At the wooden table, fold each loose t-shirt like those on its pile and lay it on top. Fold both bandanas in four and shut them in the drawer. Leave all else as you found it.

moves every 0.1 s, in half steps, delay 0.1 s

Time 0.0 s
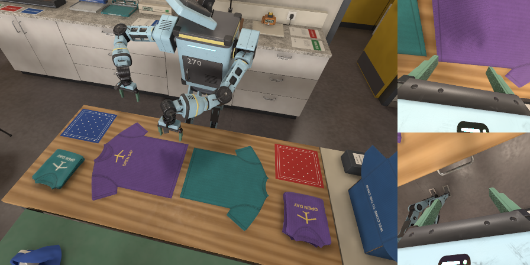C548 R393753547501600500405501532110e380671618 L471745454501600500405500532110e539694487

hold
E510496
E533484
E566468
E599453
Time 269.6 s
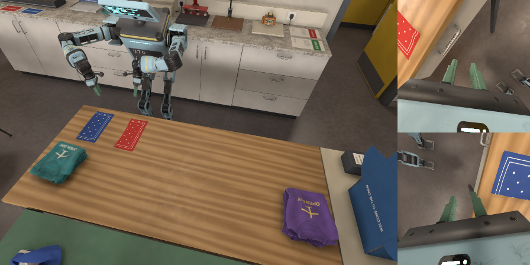C548 R338748554520598499515496401034e281687618 L396762562482584450476546586030e469684558

R486496511503524495500 L508518470482520494500e504494499
R486496511503524497500e486496519 L508516472484518493500
R486498511502522498500e488492519 L507516474484516493500
R487496507502520498500 L505514474487516495500
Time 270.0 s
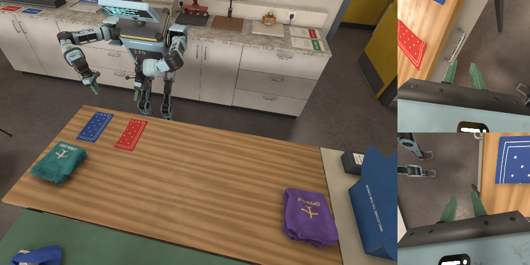C548 R335747557522598497495498400034e278687622 L397766555478579442491557581030e470684558

R487498507502518498500 L505514476489516494500
R490500508502516498500 L506514478489512494500
R491498508502514498500 L504510483489510496500
R495498503502508498500
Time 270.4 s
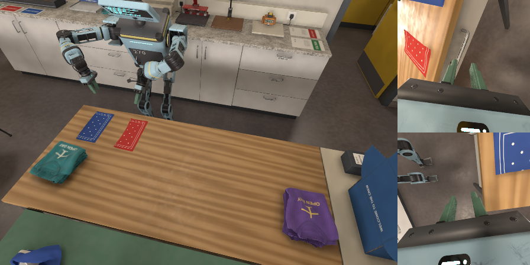C548 R332747559523597495482499402034e276687625 L398769550475574438502565576030e471685558

R498500500 L502502498498502500500
hold
L500500500
hold
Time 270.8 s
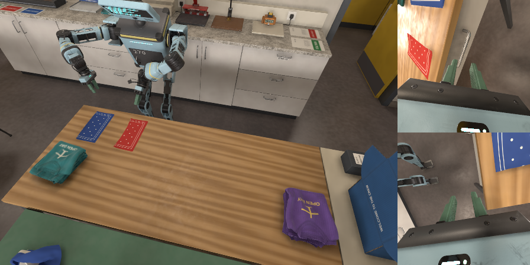C548 R332747559524597495480500402034e276687626 L399769550473573437504566575030e471685558

hold
hold
L498498498
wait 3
L499508494500502500500
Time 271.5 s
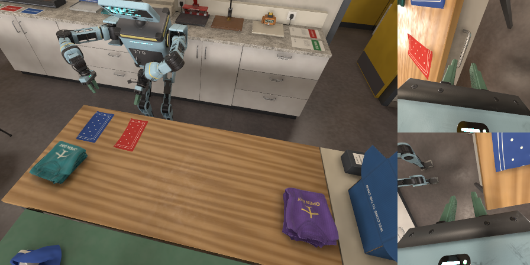C548 R332747559524597495480500402034e276687626 L398769549473573437504566575030e471685558

L495516487
L494522481500504498500
L493526479
L491528477500504498500e502526500
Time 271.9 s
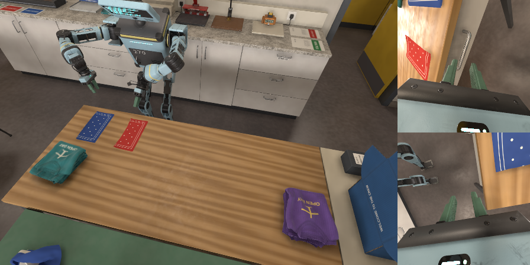C548 R332747559524597495480500402034e276687626 L397774545473573437506566575030e470687558

L491530475500506498500e508536500
L492532473500506498500e506534501
L492532471500506498500
L490530471500506498500e502532502
